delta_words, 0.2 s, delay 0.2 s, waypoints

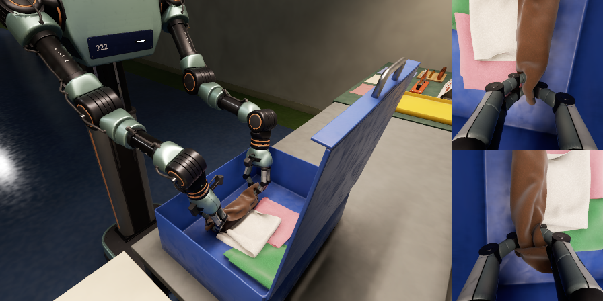R -29 583 530, 26 95 16, 79 -11 -60, 0, tips 0 -10 146, 12 3 147, -12 5 147. L 100 582 674, -5 96 -26, -79 12 60, 0, tips 0 8 146, 12 -4 148, -12 -2 147. Base. Camera 1458, 0 54 84, 100 0 0

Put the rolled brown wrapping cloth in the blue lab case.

R left 2 down 6 tipaway 0t500532479i500475485m500475486 L left 2 down 7 away 1 tipaway 0 open 1t500468479i500527484m500526485 B500500500
